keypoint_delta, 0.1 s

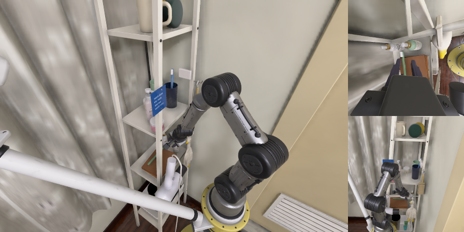R -24 650 595, -26 84 48, 58 53 -62, 28. Camera 778, -1 61 79, 100 1 0

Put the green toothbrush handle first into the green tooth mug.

R477525511485484509489490518
